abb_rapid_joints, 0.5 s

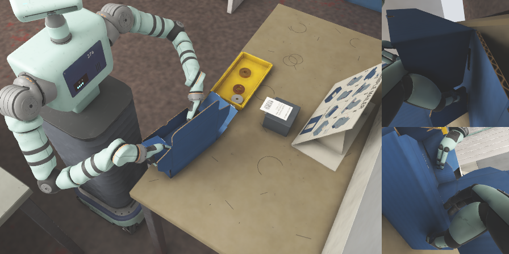R joints 18 22 -26 120 57 -76 -14, 431 -56 968, 48 8 -87, 27 94 23, 47, tips 13 14 105, 15 74 105, 1 72 105. L joints 22 54 -37 112 79 -42 -78, 463 164 933, 78 -14 -61, 26 96 12, 0, tips 19 -31 104, 17 -40 105, 4 -39 102. Torso joints 328. Base. Camera 815 -519 2063, -29 48 -83, 86 52 0
T_ROB_R: MoveAbsJ [18.1,22.2,-25.7,120.5,57.1,-76.1,-14.2], vmax, fine, tool0;
T_ROB_R: g_MoveTo 47.1;
T_ROB_R: Set_thumb [13.2,13.5,104.6];
T_ROB_R: Set_index [14.9,74.3,104.9];
T_ROB_R: Set_middle [1.2,72.2,105.2];
T_ROB_L: MoveAbsJ [22.2,53.6,-36.8,111.6,79.5,-41.6,-78.1], vmax, fine, tool0;
T_ROB_L: g_MoveTo 0.0;
T_ROB_L: Set_thumb [18.8,-31.4,104.4];
T_ROB_L: Set_index [17.2,-40.2,104.6];
T_ROB_L: Set_middle [3.9,-38.8,102.3];
Set_torso [328.3];
Set_base [0.0,0.0,0.0];

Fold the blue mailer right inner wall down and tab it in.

T_ROB_R: MoveAbsJ [19.1,22.1,-26.4,119.7,57.1,-78.4,-12.9], vmax, fine, tool0;
T_ROB_R: g_MoveTo 53.8;
T_ROB_R: Set_thumb [13.2,6.8,104.6];
T_ROB_R: Set_index [16.5,71.9,105.2];
T_ROB_R: Set_middle [3.5,72.6,104.9];
T_ROB_L: MoveAbsJ [21.7,53.3,-36.6,111.2,79.4,-40.4,-79.8], vmax, fine, tool0;
T_ROB_L: Set_thumb [23.5,-68.5,81.4];
T_ROB_L: Set_index [15.4,-17.0,89.7];
T_ROB_L: Set_middle [4.9,-21.9,88.4];
Set_base [0.1,-0.1,0.0];
